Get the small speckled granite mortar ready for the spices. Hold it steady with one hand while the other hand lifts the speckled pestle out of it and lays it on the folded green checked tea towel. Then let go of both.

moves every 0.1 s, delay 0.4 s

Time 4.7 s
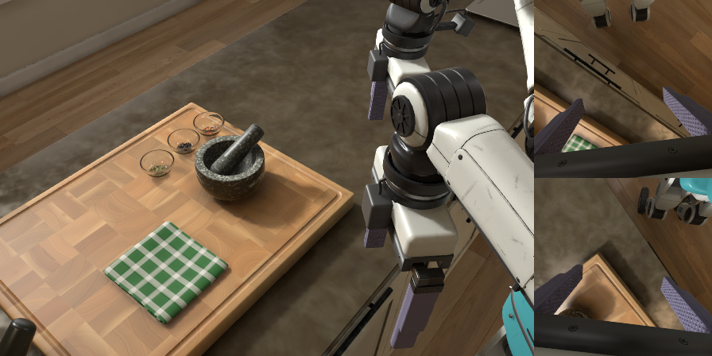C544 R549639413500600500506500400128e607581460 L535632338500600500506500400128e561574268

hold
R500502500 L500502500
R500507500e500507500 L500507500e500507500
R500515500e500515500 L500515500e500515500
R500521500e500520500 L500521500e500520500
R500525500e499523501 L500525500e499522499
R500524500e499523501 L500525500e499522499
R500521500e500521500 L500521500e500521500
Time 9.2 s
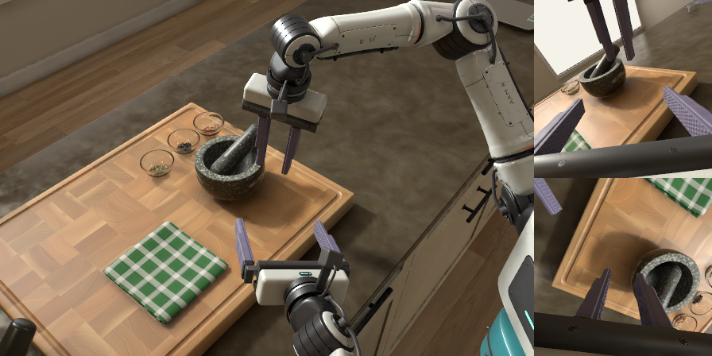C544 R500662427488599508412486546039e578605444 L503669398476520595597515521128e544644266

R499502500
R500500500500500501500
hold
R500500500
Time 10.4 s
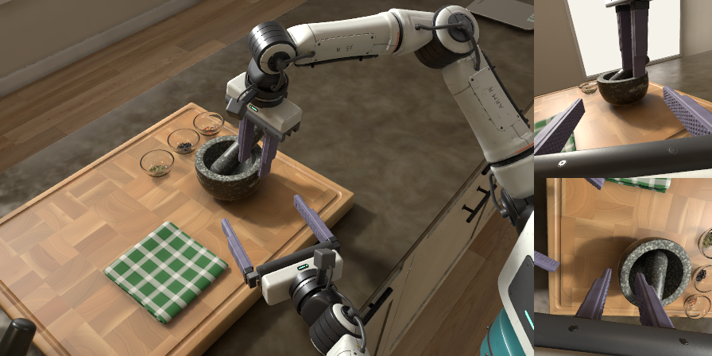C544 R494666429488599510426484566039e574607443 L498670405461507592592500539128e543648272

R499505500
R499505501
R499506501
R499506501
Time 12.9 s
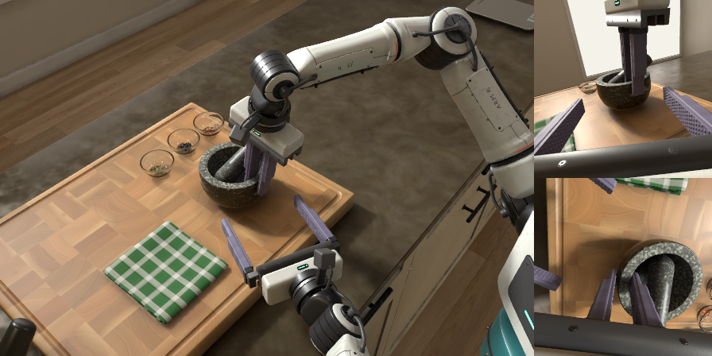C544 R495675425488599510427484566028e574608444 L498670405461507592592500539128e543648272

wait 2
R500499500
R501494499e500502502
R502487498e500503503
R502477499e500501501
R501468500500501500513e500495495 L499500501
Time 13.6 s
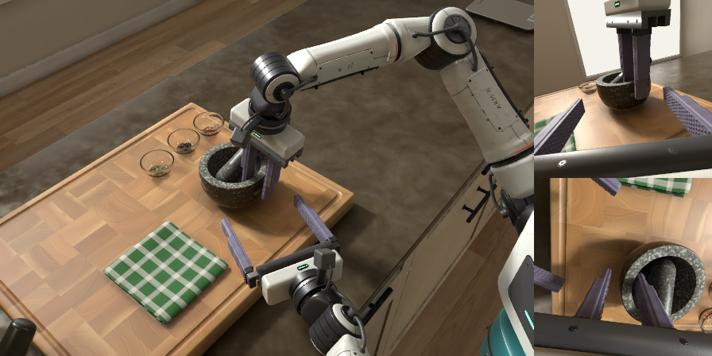C544 R496675424489599510426485566039e574608443 L498670405461507592592500539128e543648272

R492469511500503499500 L497502506
R482478523499505498500 L495504513
R477493528498507498500 L490508523
R479504525499506499500 L486510529
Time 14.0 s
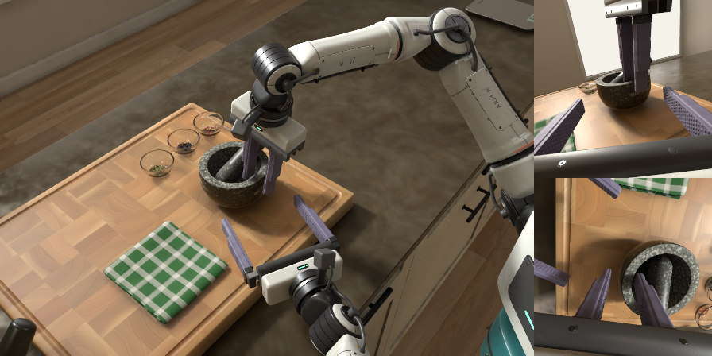C544 R496668424488599510426485566039e574607443 L498670405461507592592500539128e543648273

R487510515500503500500 L489508524
R495512506 L493505516
L496502507
R500502500 L499501502
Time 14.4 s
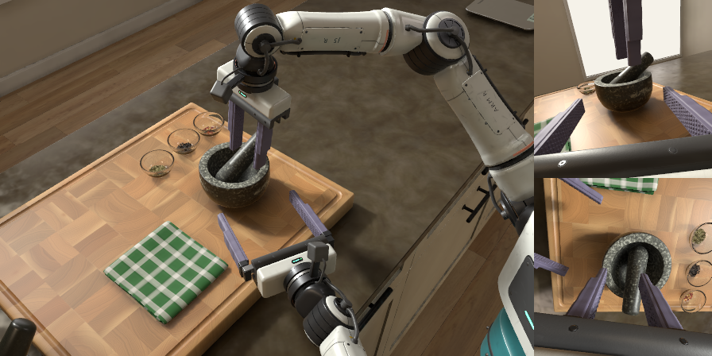C544 R489660433492599508432488572052e566609438 L494672413461507592592500539128e543654282

hold
hold
hold
R499502500501501499500 L499500501
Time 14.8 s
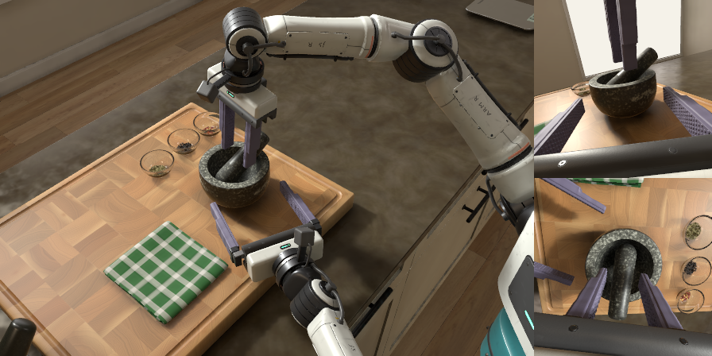C544 R487664436492599509433488573052e566610438 L491675419461507592592500539128e543658287

R499504500501501498500 L499500502
R499506500501501498500 L499500503
R499506500502501498500 L499500503
R499505499 L499500504
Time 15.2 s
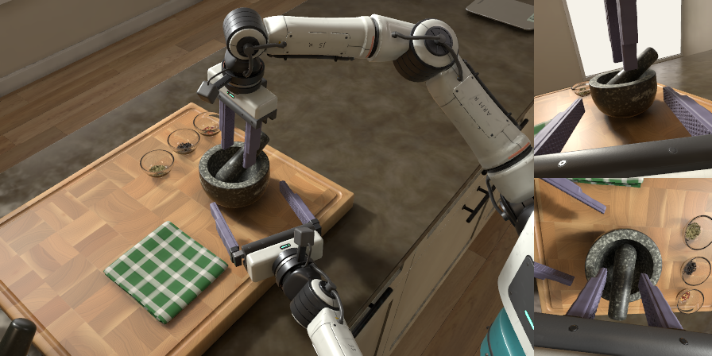C544 R487664436492599509433488573052e565610438 L491674419461507592592500539128e543658287

R499504499501500499500 L498501504
R499504501 L498501505
R499504501 L498501505
R500504501 L498500505
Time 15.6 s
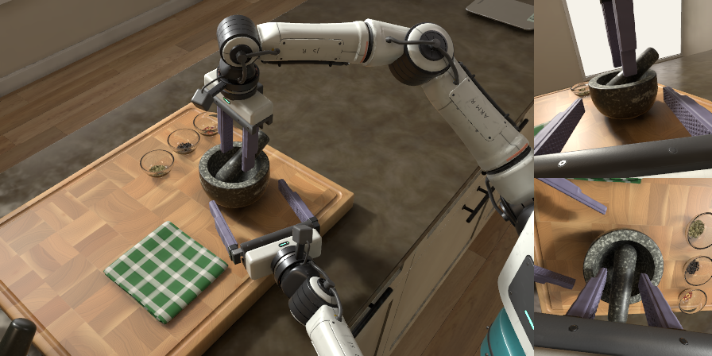C544 R486666436495599511434488574052e563611437 L491674420461507592592500539128e543658288

R500504500 L498500505
R500504500 L497500505
R500504501 L498500505
R500505501 L499501505
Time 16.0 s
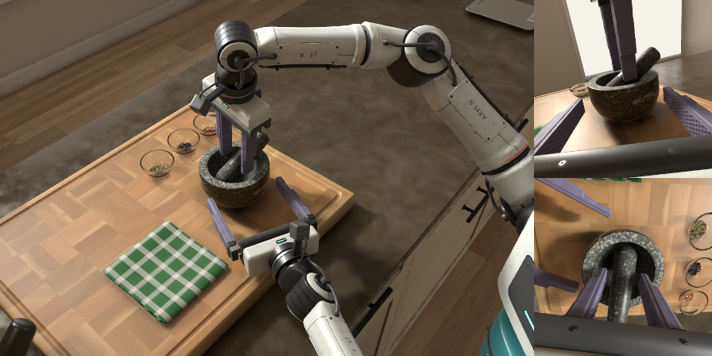C544 R486668436496599512434488574052e563611436 L490675422461507592592500539128e544659291

R500505500 L499501504
R500505500 L498500502
R500505501 L499500502
R500504501 L500500502
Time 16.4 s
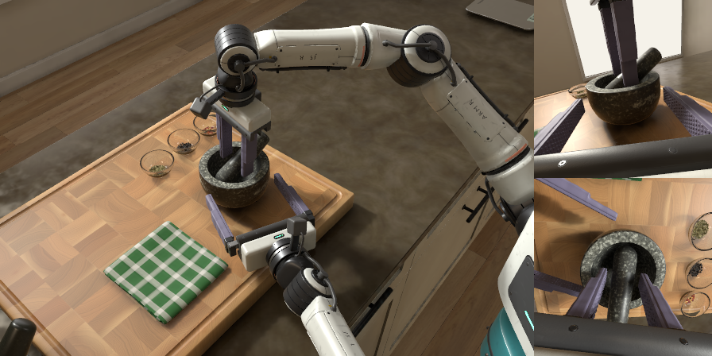C544 R486670436496599512434488574052e563612437 L489675425461507592592500539128e545661294

hold
hold
R500501500 L499500501
R500503500 L498500505
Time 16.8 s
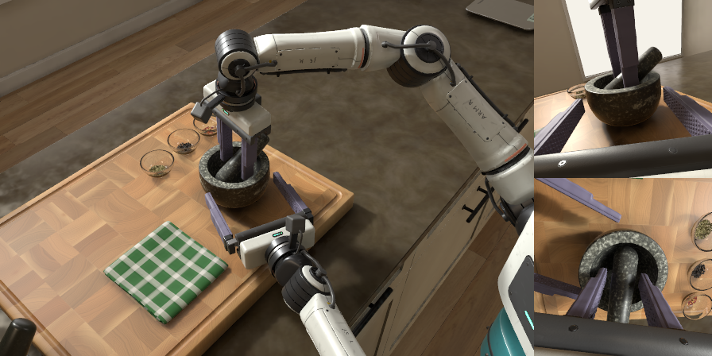C544 R486672436496599512434488574052e563612438 L489675426461507592592500539128e545662295

R500505501 L497500508500500500489
R500505501 L498501506
R499505500
R499503500 L499500499
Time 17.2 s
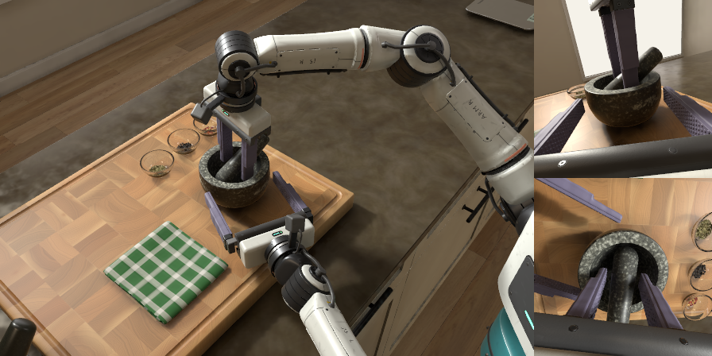C544 R486673436496599512434488574052e563612438 L488675426461507592592500539128e545662296

hold
hold
R500499500500500500460
R500499500500500500460 L499500500500499500490
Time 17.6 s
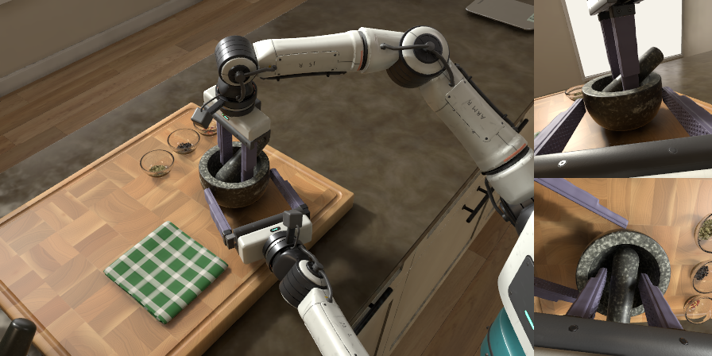C544 R485675436496599512434488574052e563613438 L488675428461507592592500539124e546664299

R500500500500500500460
hold
R500501500
R500501499500500500490
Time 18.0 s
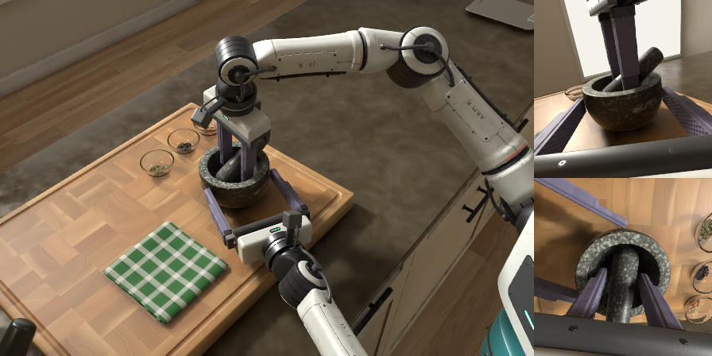C544 R486675437496599512434488574052e563613438 L488675428461507592592500539116e546664298

R500501499500500500490
R500501499499500500490
hold
R500501500500500500500 L500500500500500500500
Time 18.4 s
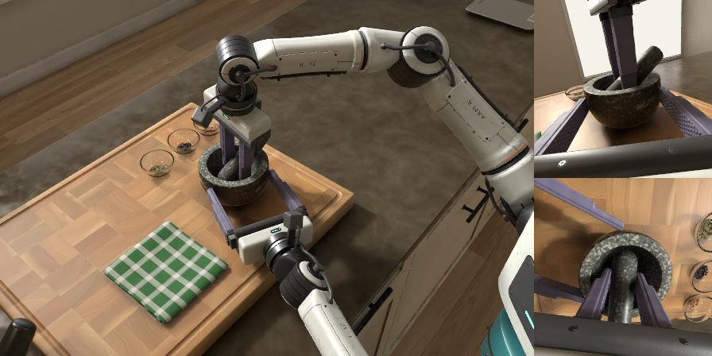C544 R486675437495599512434488574039e563613438 L488675428461507592592500539116e546664298

hold
L499501501500500500503
hold
hold
L500500501500500500510
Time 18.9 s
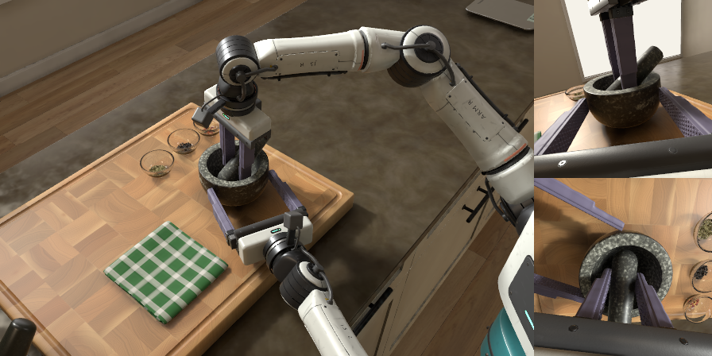C544 R486675437495599512434488574039e563613438 L488675428461506592592500539115e546664298

hold
hold
L499500502499499500500
L498500504499499500497
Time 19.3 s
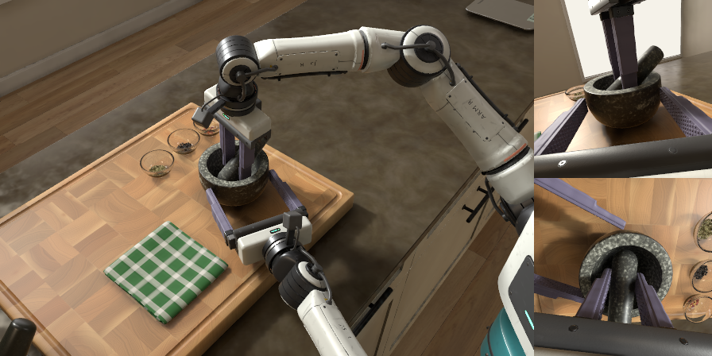C544 R486675437495599512434488574039e563613438 L488675428461506592592500539127e546664298

hold
hold
L500500500500500500497
hold
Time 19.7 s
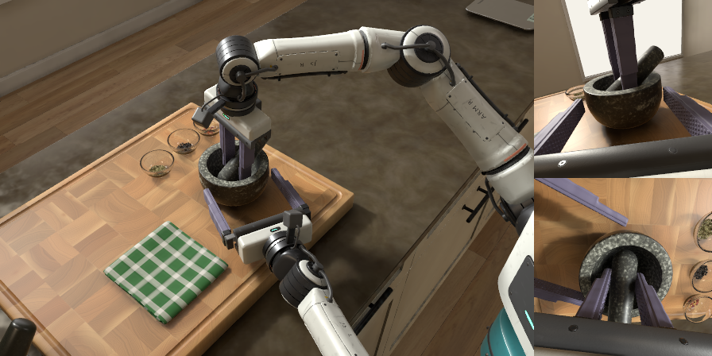C544 R486675437495599512434488574039e563613438 L488675429460507592592500540128e546663299

L499500500500500500497
hold
hold
R500494501499500500500
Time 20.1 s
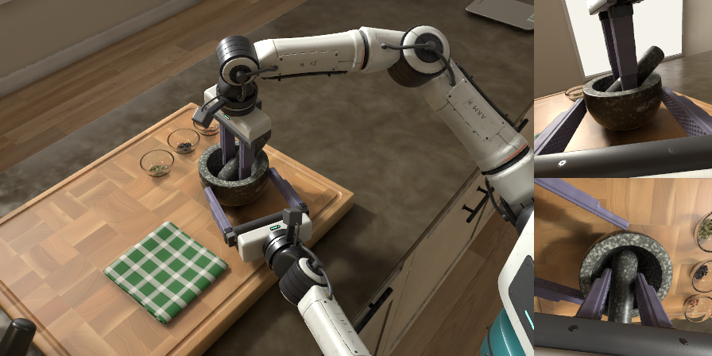C544 R486675437495599512434488574039e563613438 L488675429461507592592500540122e546663299

R500486501497500501500
R499472500495501503500
R499464498494501504500
R492467487493501506500
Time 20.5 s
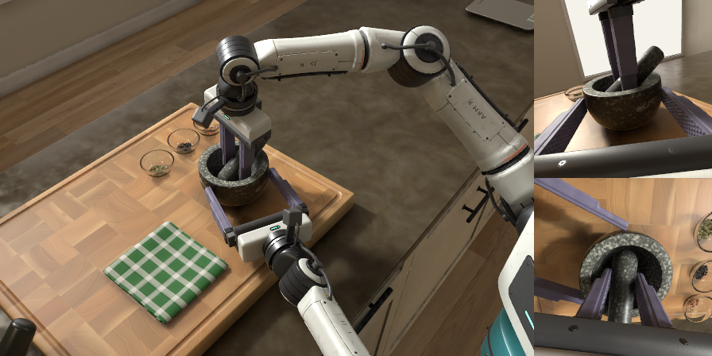C544 R486675437495599512434488574039e563613438 L488675429461507592592500539121e546663299

R484475476491501508500
R476488464490501509500
R472498457489501509500
R470502454489501509500
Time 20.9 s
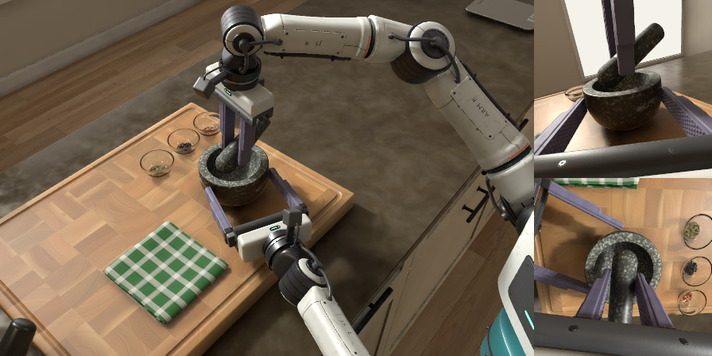C544 R484661434489599502435491576039e565610438 L488675429461507592592500539121e546663299

R470502453489501510500
R471504454490501510500
R471506455490501509500e490510497
R473514457490500508500e488513497
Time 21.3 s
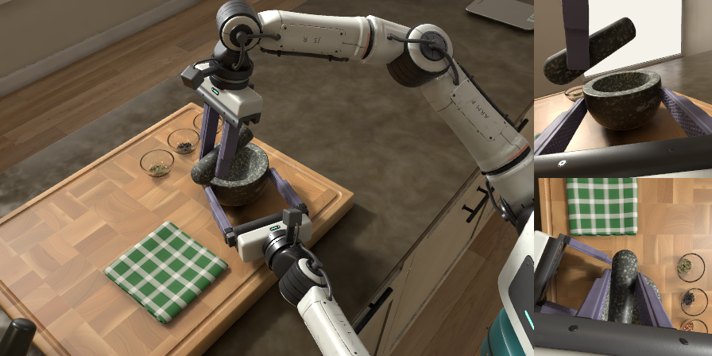C544 R473659417476596487437495578039e562611434 L488675429461507592592500539121e546663299

R475522461492500507500e488515498
R479527467494500505500e487518499
R482529474496500504500e487520499
R488523482498500503500e491517500
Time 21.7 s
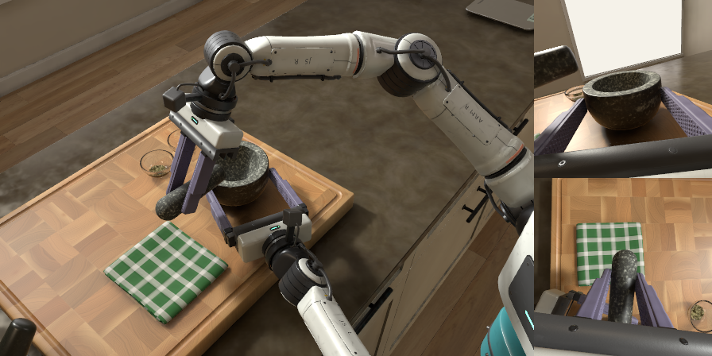C544 R460663397463589473439499579039e557615432 L488675429461507592592500539121e546663299

R493514489499501502500e494511501
R497505496e498505501
R500502499e500502501
hold
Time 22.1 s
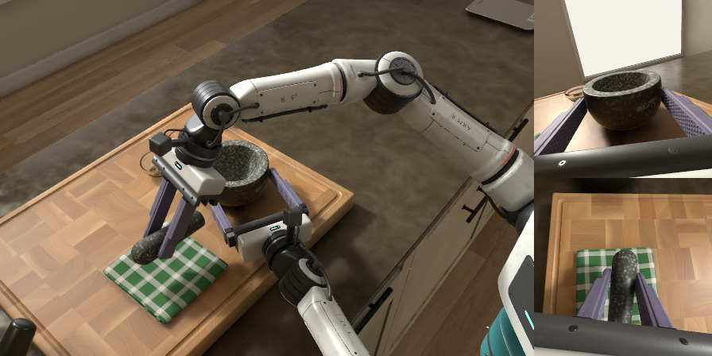C544 R452675385458585468439500579039e551623431 L488675429461507592592500539121e546663299

hold
R500503500
R501507500
R501510500
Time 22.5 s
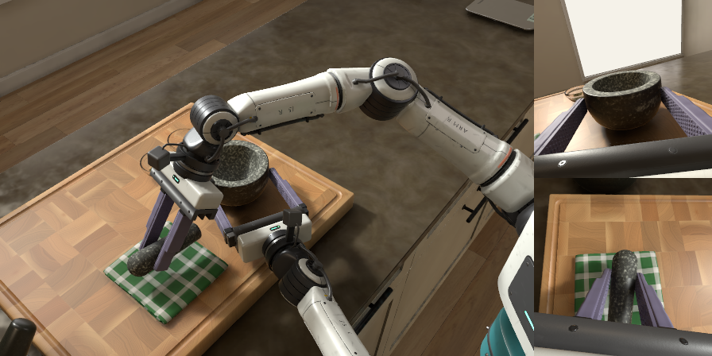C544 R451676384457584468440500580039e551624432 L488675429461507592592500539121e546663299

R501510500499500500500
R501508500
R500505501
R500505501
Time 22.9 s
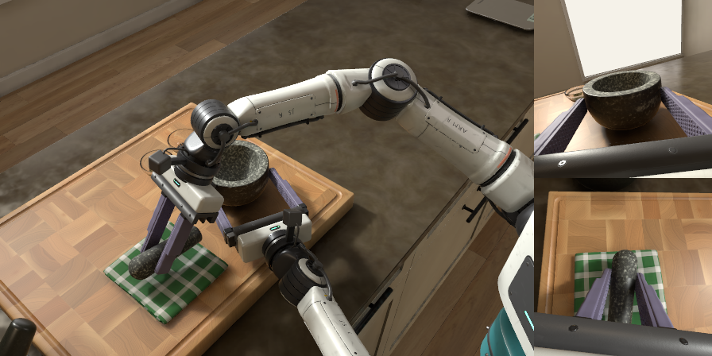C544 R452679383457584468440500580039e551625432 L488675429461507592592500539121e546663299

R500506501501500499517
hold
hold
hold
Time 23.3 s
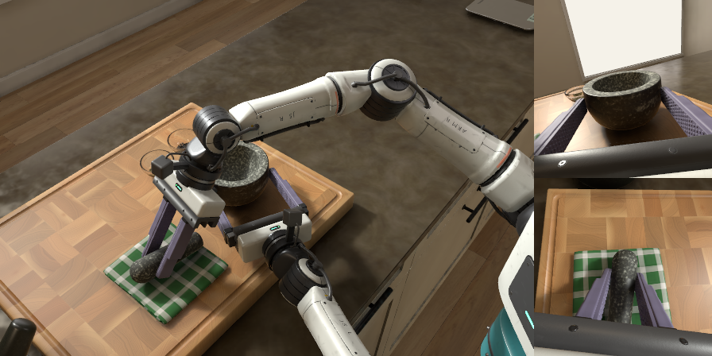C544 R452681383457584467439500580039e551626433 L488675429461507592592500539121e546663299

hold
R500501500
hold
hold
hold
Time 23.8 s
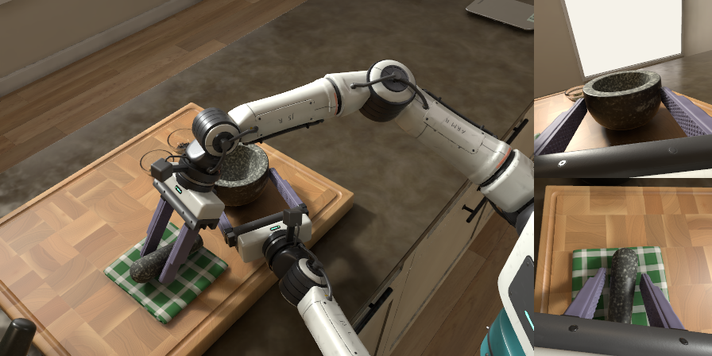C544 R452682383457584467439500580056e551626433 L488675429461507592592500539120e546663299

L500500500500500500500
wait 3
R503494503 L500501501500500500508
R507485506
R514472510
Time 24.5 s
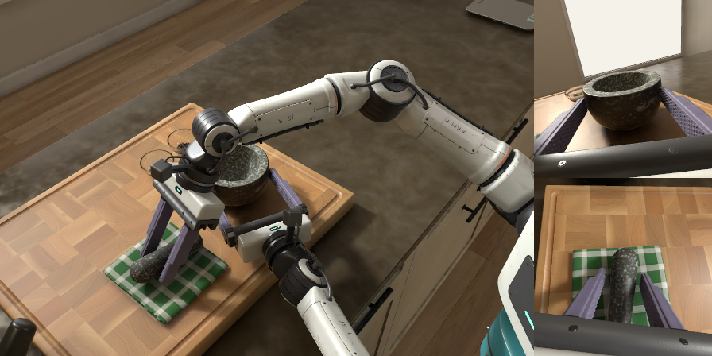C544 R452682383457585468439500580056e550626433 L488675429461507592592500539120e546663299

R520463512500499500540 L500500500
R525456510500500500540 L502499494500499500500
R528455505500500500540 L505498486
R529456502500500500540e519485510 L510497473
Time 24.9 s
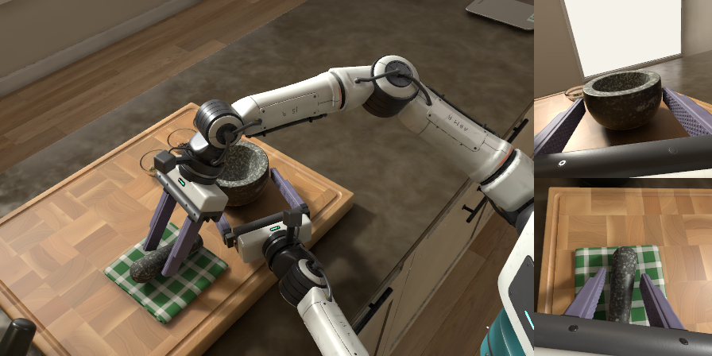C544 R454678385457585468439500580056e552624434 L488675429461507592592500539128e546664299

R527460502500500499539 L516495463
R520470501 L519490458
R512481500 L519484457
R505492500 L518479459
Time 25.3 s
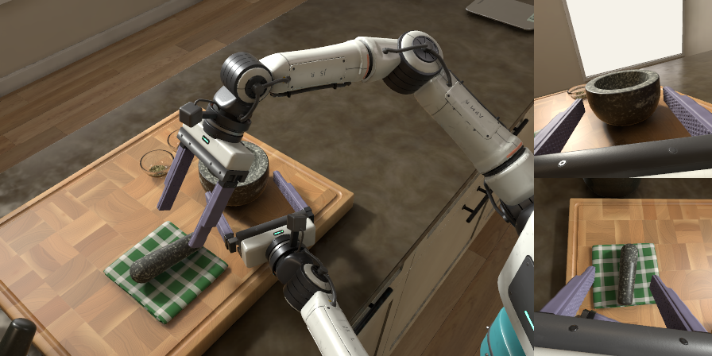C544 R465659389457584467439500579100e561616439 L489674424460507591592500540128e545660295

L516478464
L512482475
L507488485
L503494494
